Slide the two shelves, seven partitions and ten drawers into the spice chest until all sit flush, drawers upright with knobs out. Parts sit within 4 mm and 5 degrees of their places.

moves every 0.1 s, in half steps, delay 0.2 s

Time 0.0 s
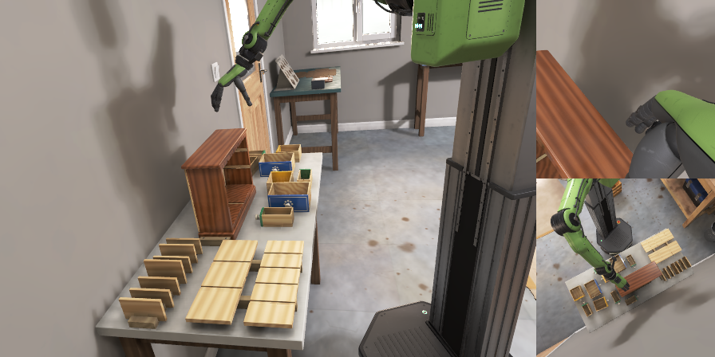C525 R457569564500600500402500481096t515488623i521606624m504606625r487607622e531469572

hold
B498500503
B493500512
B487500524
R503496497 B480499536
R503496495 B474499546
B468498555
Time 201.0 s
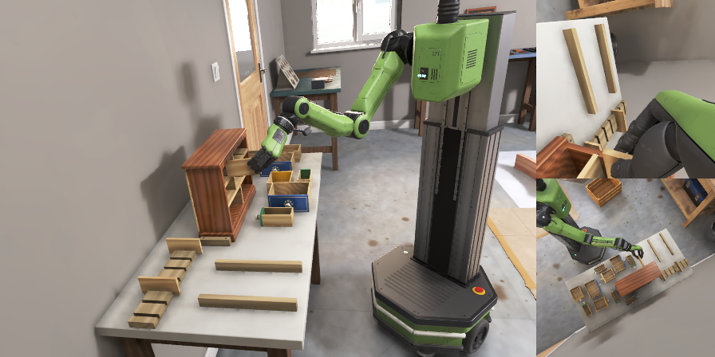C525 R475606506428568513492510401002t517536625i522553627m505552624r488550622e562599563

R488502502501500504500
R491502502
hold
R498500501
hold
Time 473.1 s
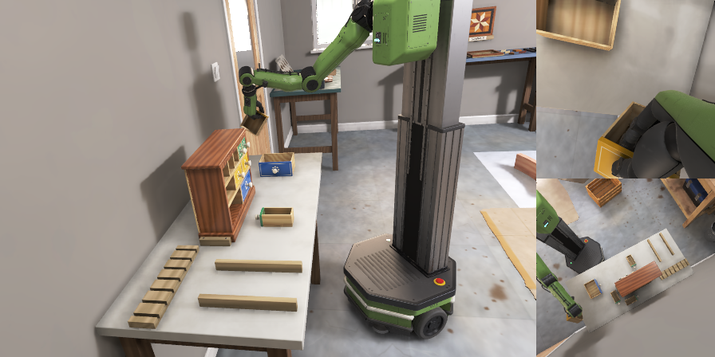C525 R475607672539556573450579466001t517538624i520556626m503553625r487550621e535572658

R495470491499540537500
R495468491497540538500
R496466488496540539500
R496466485493540539500
R496466485490538539500
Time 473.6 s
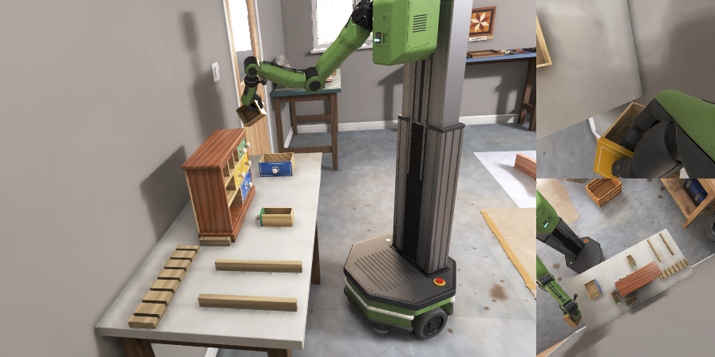C525 R473599669541572556417555492001t517538624i520556626m503553625r487550621e538573663

R496464485490538539500
R499462486487538538500
R500460484486536540500
R502462483483536539500
R502460480481534541500
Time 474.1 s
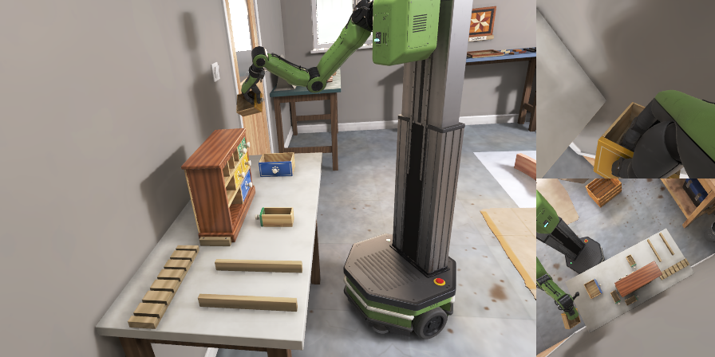C525 R472590664528589535405522521001t517538624i520556626m503553625r487550621e541574667

R502456480480534539500
R505456481477532539500
R508456481474532538500
R511454478474530538500
R512452480472528538500
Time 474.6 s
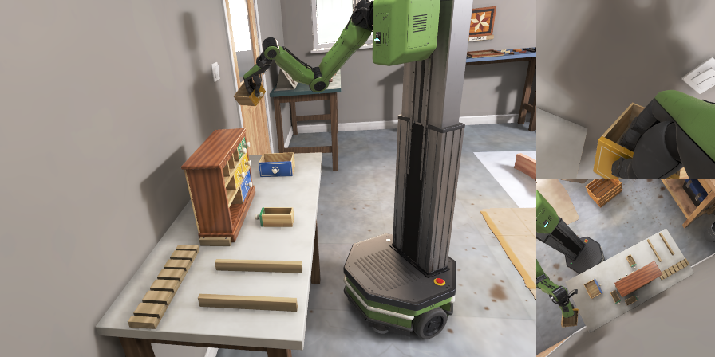C525 R471579658500599512413494549001t517538624i520556626m503553625r487550621e544575671

R514454479470526537500
R515456480471524534500
R515462483474518528500
R514468486479514522500
R511476488483510517500
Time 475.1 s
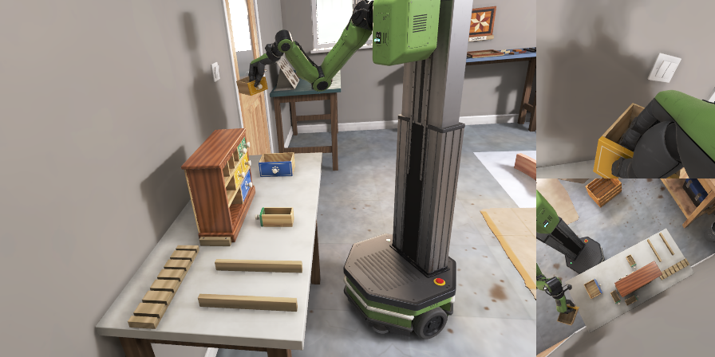C525 R473567651466594490433483572001t517538624i520556626m503553625r487550621e547575675

R508482491486508511500
R505492496494504505500
hold
hold
R500498500
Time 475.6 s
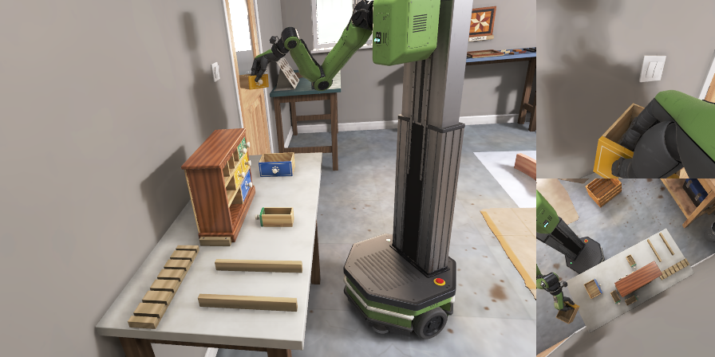C525 R475562649455587482440485579001t517538624i520556626m503553625r487550621e549575677

hold
B501500505
B501500514
B502500525
B503500535
B505500544
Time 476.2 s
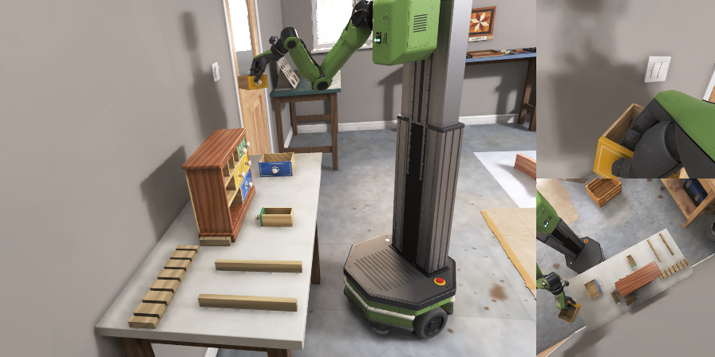C525 R474562645456588481438485577001t517538624i520556626m503553625r487550621e547575675

B505500552
R500500497 B506500559
R500498497 B506500566
B507500572
B507501576
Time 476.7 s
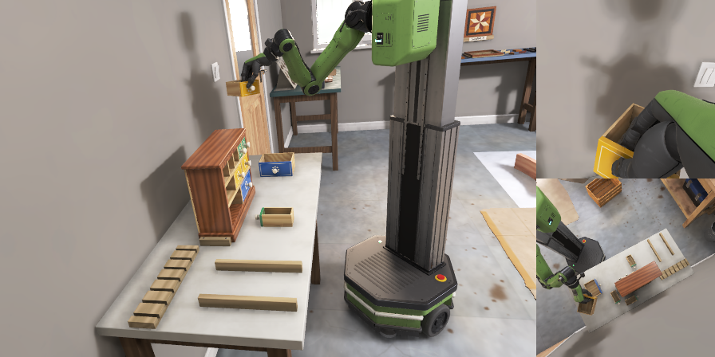C525 R466562614460588473424485564001t517538624i520556626m503553625r487550621e534575660

B508501579
B508501580
B508501580
B507501579
B507501577
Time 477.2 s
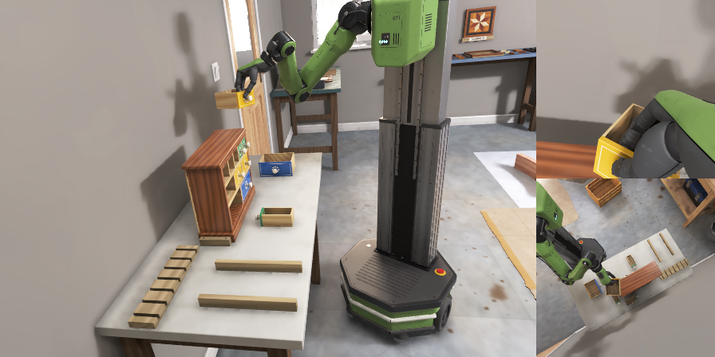C525 R467562566470588463409485539001t517538624i520556626m503553625r487550621e519575630

B507501573
B507501568
B506501562
B505501555
B504501547
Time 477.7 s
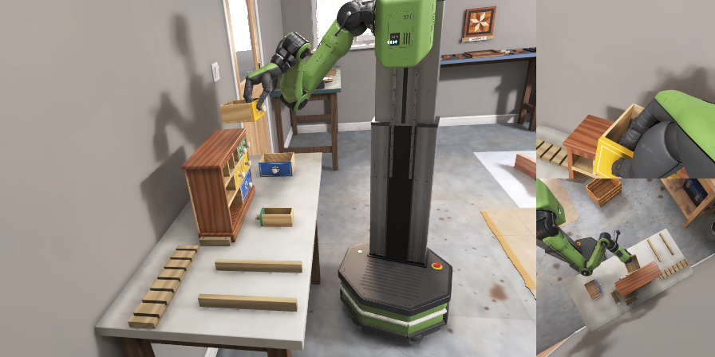C525 R480562522481588456402485513001t517538624i520556626m503553625r487550621e513575597

B503500538
B503500528
R500500503 B502500519
B501500509
R500498503
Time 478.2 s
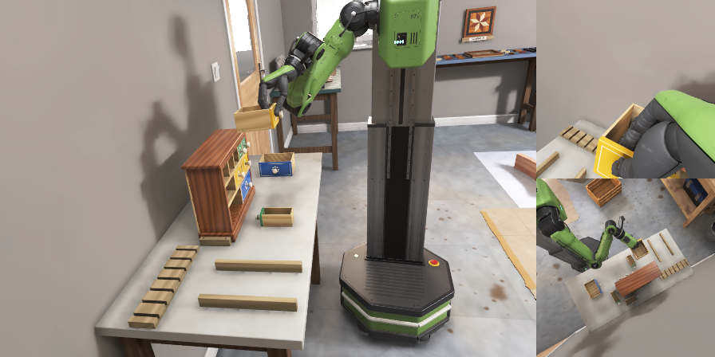C525 R492562501488588453401485498001t517538624i520556626m503553625r487550621e513575578

hold
hold
hold
hold
R500502500
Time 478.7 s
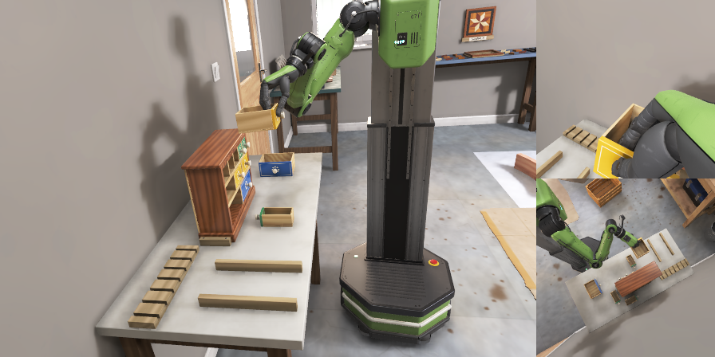C525 R493562501488588453401485497001t517538624i520556626m503553625r487550621e513575577

R501512502e500514500
R501528502e499530498
R500544500e500542500
R499552498e502546506
R500550500e502546506
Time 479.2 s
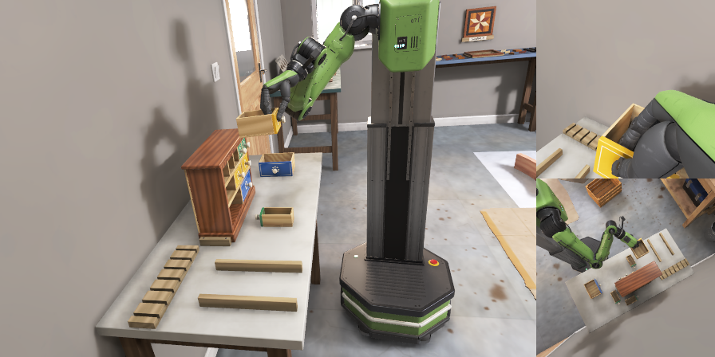C525 R493567501488588453401485497001t517538624i520556626m503553625r487550621e513579577

R501546502e500544503
R501542502e500544500
R503534500e499540493
R502516499e497526490
R500504500
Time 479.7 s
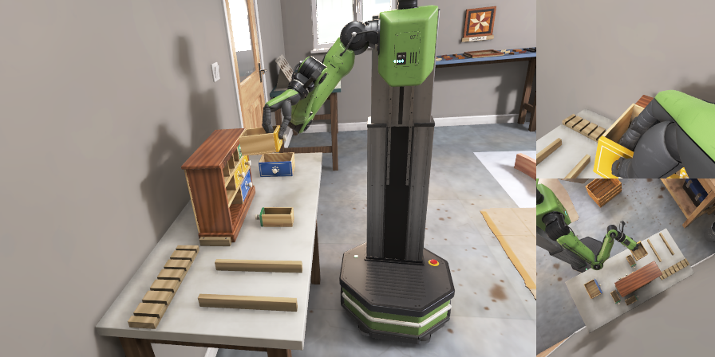C525 R493580501488588453401485497001t517538624i520556626m503553625r487550621e514591578

hold
hold
hold
R500502500
R499516496502500499500
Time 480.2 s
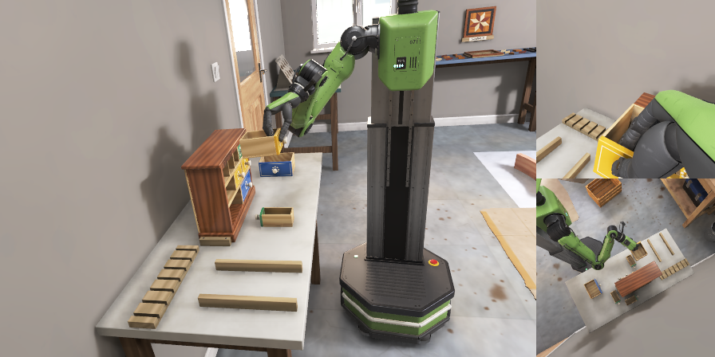C525 R493581501488588453401485497001t517538624i520556626m503553625r487550621e513595577

R498534494502500496500
R497548493502498496500
R497556493502498496500
R497558497503498495500
R499558498503498495500
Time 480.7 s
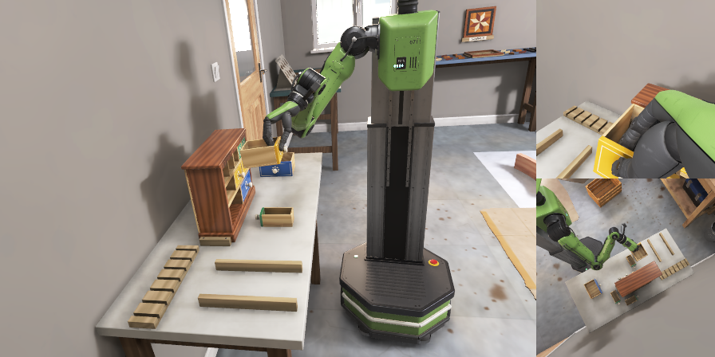C525 R492590499491589454401488496001t517538624i520556626m503553625r487550621e515597579

R500558500502498496500
R500560503501500494500
R498558504503500495500
R495556504502500496500
R483546504502500499500
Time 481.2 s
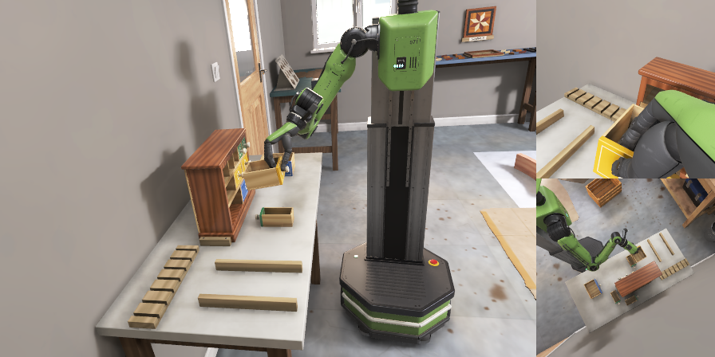C525 R492606499496590456400493495001t517538624i520556626m503553625r487550621e519601586

R469536507501502502500
R468522505501504504500
R473514504
R484504503
hold
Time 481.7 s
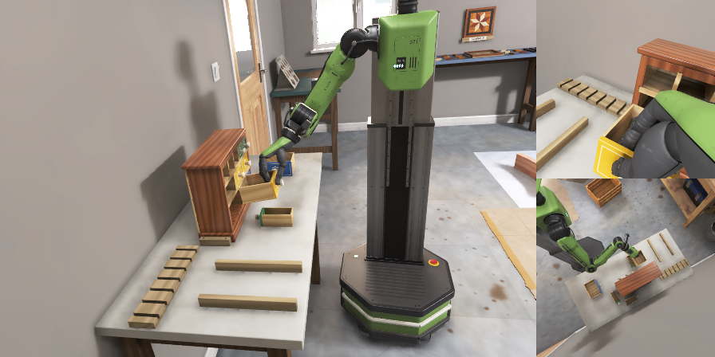C525 R486617500496590458400494496001t517538624i520556626m503553625r487550621e519601591

hold
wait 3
R493498501500500503500
R487498500
R484500503501500504500
R484498503
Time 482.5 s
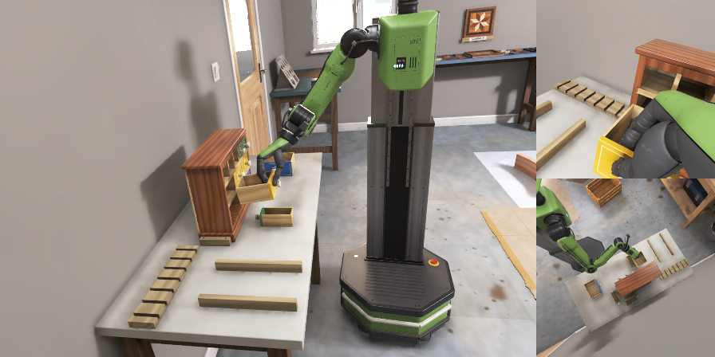C525 R484617500494590458400492497001t517538624i520556626m503553625r487550621e518600592

R484498503501500504500
R486498501
R491498502
hold
hold
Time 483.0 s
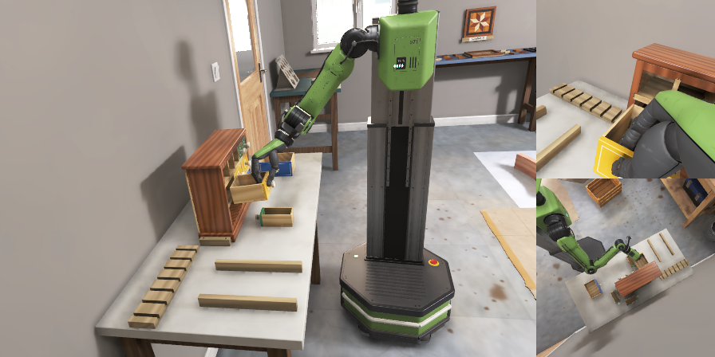C525 R480617501492590458401489497001t517538624i520556626m503553625r487550621e516599593

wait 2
R498498501500500500500
R496500501
R491500502501500502500
R490498503500500503500
R490496503500500503500
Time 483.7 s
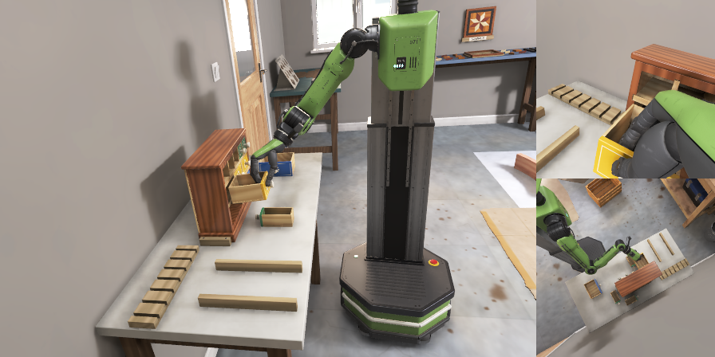C525 R479617501491590458401489497001t517538624i520556626m503553625r487550621e516598593

R490498503
R488500502501500502500
R488502502500500503500
R491504502500498503500
R493504503501496504500
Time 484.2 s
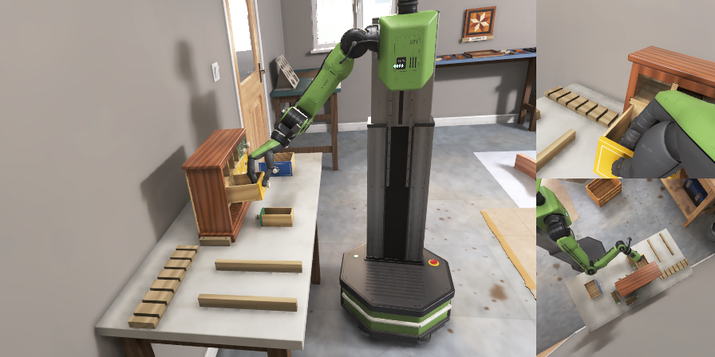C525 R476617501490590459401487497001t517538624i520556626m503553625r487550621e515597594

R491504502
R490504503501498504500
R490502503
R491500502
hold
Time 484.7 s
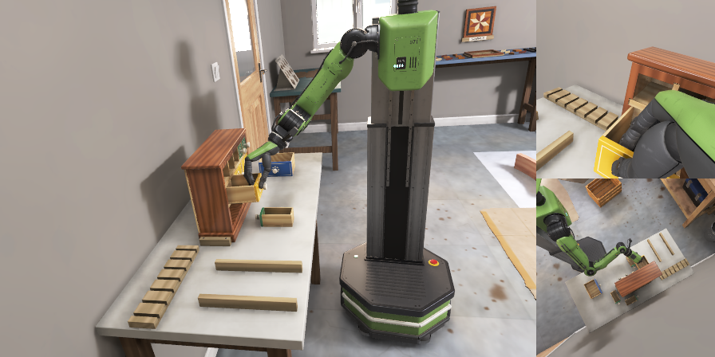C525 R474618502488590459401485495001t517538624i520556626m503553625r488549621e514596596

hold
R490500500
R478500502500502503500
R473500504500502503500
R474500506500502503500
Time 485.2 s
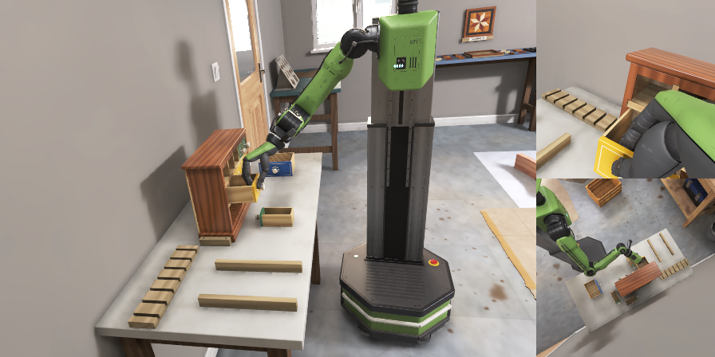C525 R472619502487590459402483495001t517538624i520556626m503553625r488549621e513595596

R478498505500502503500
R483498504500502503500
R490498503
R496498501
hold
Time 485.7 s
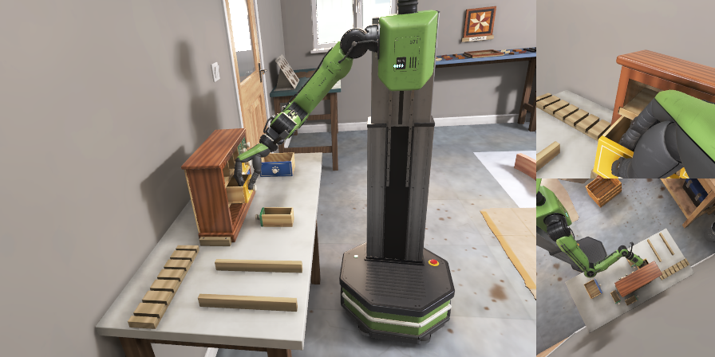C525 R465619503484590459402481497001t517538624i520556626m503553625r488549621e511593596

hold
Rt502524490i500484493m501494497r500498499
Rt501508497i500494498m500498499r500499500
Rt500499500i500501500m500501500r500501500
Rt499498500i499502500m500502500r500502500
Rt499497500i499503500m500503500r500504500
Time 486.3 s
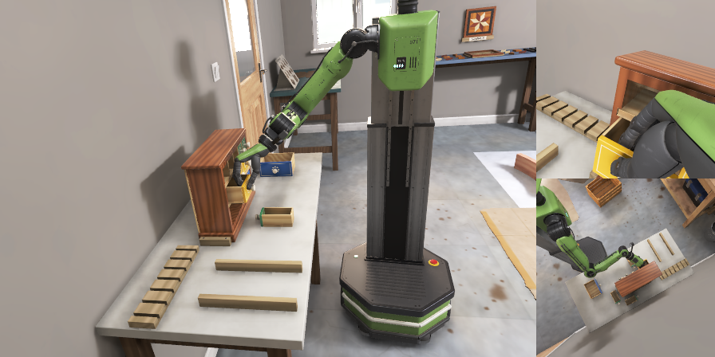C525 R464619503484590459402481497003t518537624i521557626m504553626r487549621e511593596

R501496502t499497500i499504500m500504500r500505500
R501480502501502502500t499493500i500506500m500509500r500511500
R504462499501502504500t498494500i501504500r500511500
R520460497t498497500
R539470494500500497500r500504501
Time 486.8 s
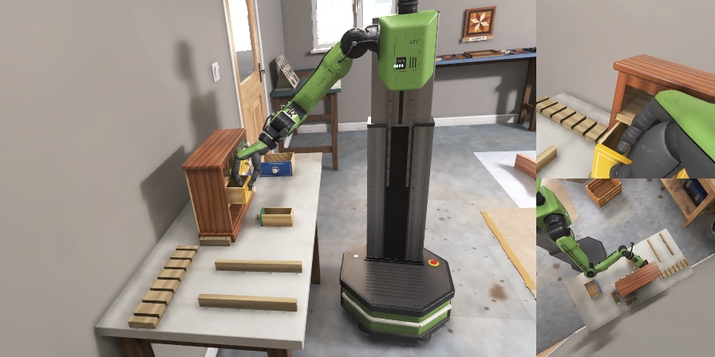C525 R465616503482590459402480498016t517531624i520563626m504560625r487558621e510593596

R555484492499498493500
R562494488499494493500
R565502489500492490500
R564510490500492490500
R548534492500494490500
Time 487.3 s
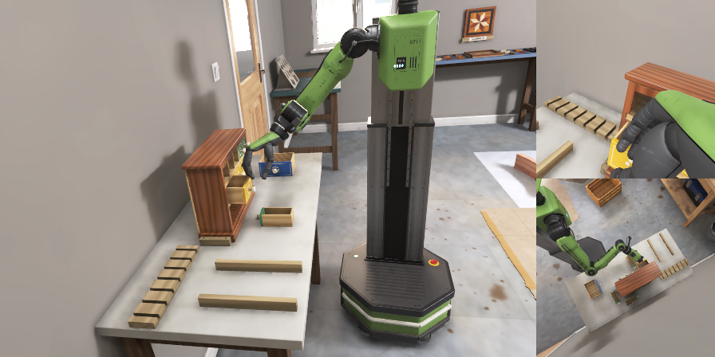C525 R477610501487590458402483495020t515529624i521564626m504564626r487564622e512595594

R529556495501494489500
R520562497502494490500
R517558499501496492500
R514546502499498493500
R511532501499498496500
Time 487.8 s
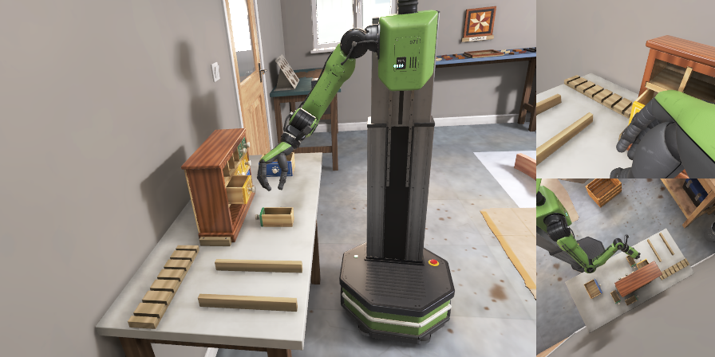C525 R487622500498591459401493489020t515529624i521564626m504564626r487564622e520601593

R496518501
R481506502500502503500
R474502503501502504500
R473500504501502504500
R474500503501502504500
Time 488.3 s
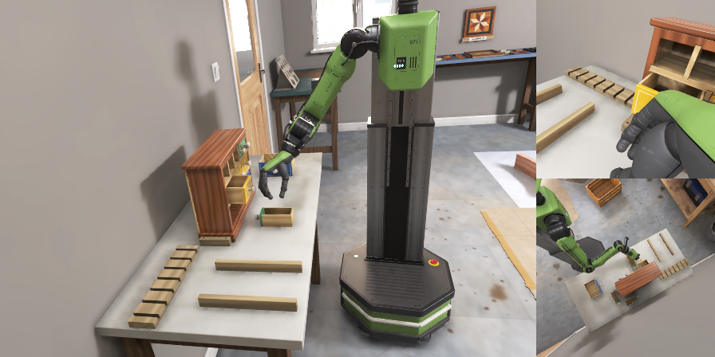C525 R486628500499591458401494489020t515529624i521564626m504564626r487564622e522603595

R473500504500504503500
R470502504500504503500i500500499m500502500
R471502503500502503500
R473502501501502504500
R474500503
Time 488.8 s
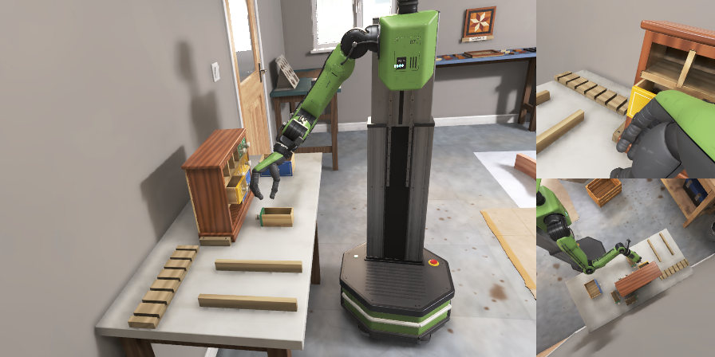C525 R479628501495591459401491492019t515529624i521564625m504563625r487564622e519600596

R477500503500502503500m501501500
R480500503500502503500
R486500501
Rm500501500
hold
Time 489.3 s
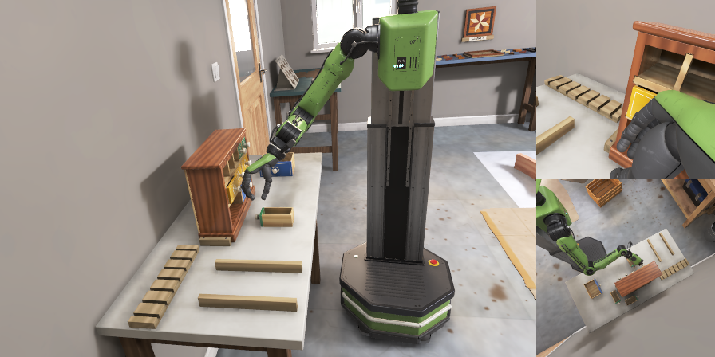C525 R472629502492591459401488493020t515529624i521564625m505564625r487564622e516598596

hold
R498500501m499500500
hold
R497502500
hold
R500500500
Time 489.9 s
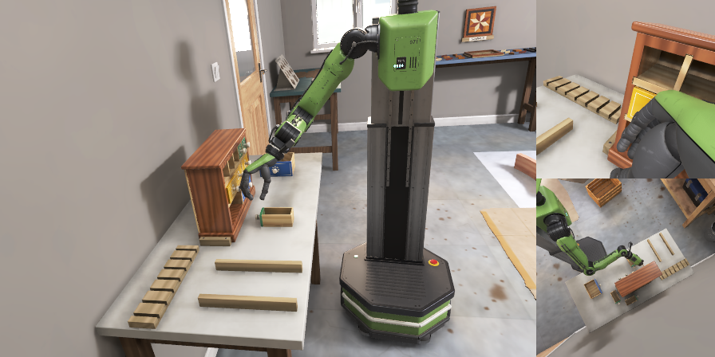C525 R472629502491591459401488494020t515529624i521564625m504564625r487564622e516598596

hold
hold
R498500501498500501500
R496500501
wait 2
Rm501500500
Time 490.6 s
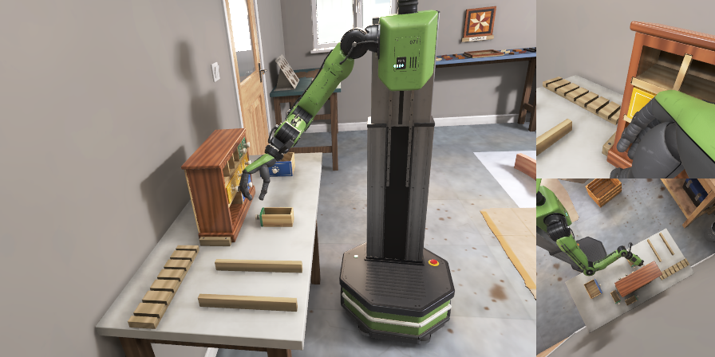C525 R471629502491590458401487494020t515529624i521564625m504564625r487564622e516598597

R500500500
hold
R497500500
Rm499500500
R497500500
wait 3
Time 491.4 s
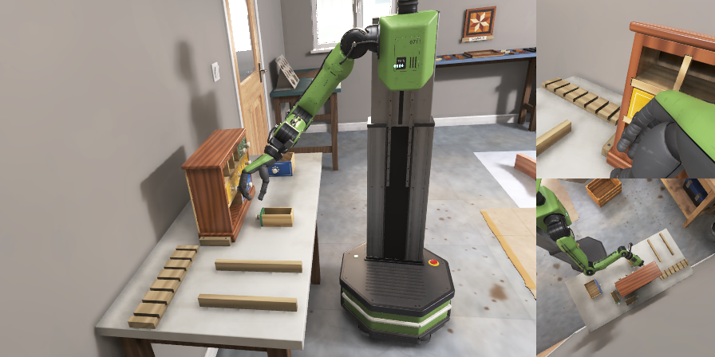C525 R470629502491590458401487494020t515529624i521564625m504564625r487564622e515598597

R500502500
R497502500m500500501
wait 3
R497498500501500502500m500500499
hold
R497500500
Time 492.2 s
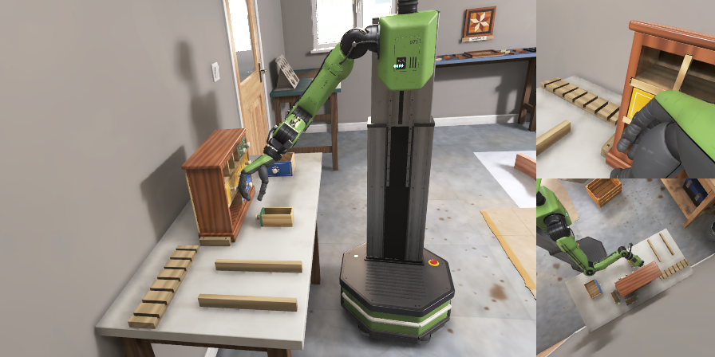C525 R470629502491590458401487494020t515529624i521564625m504564626r487564622e515597597

R497500500
Rm500503501
hold
Rm501505501
R504502499m501505501
R507502499499500498500m500506501
R510502497m500505501
R517502496500498497500
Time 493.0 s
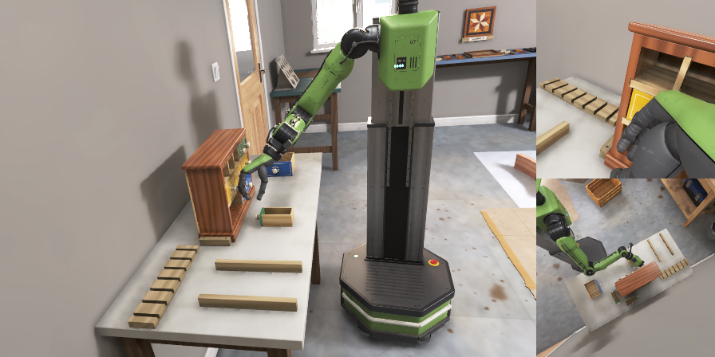C525 R469629502490591459401486494019t515529624i521564625m505562625r487564622e515597597

R542500492501496494500m500499500
R561500490501496492500m500497500
R555498492499496493500
R537500496501496494500
R520502497
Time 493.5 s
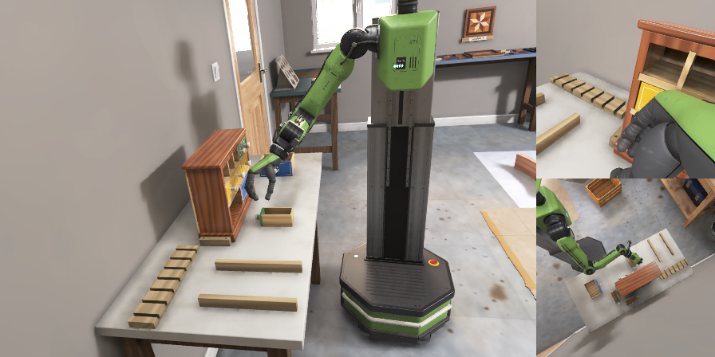C525 R478629501495591458401491492021t515529624i521564625m504566626r487564622e519600596

hold
hold
hold
hold
Rt500496501i500506502m500502500r500499499
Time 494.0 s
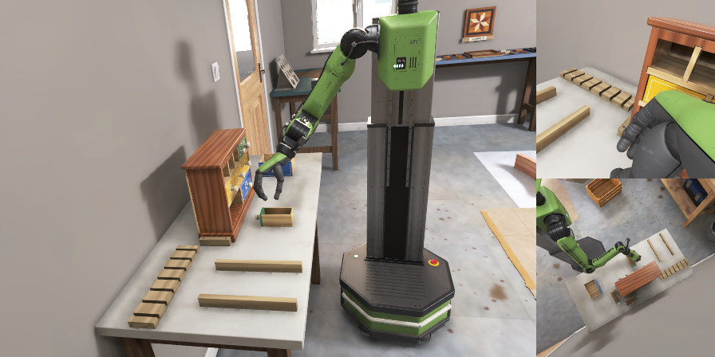C525 R483629500498591459401493490020t515529624i521564625m504564626r487564622e521602595

Rt500483502i501517503m500513502r501489493
Rt500470501i502531501m501528502r502479475
Rt500466498i502532498m502535500r503477456
Rt500473496m502527498r502487456
Rt500485497i501512497m501517497
Ri501506498r500501488
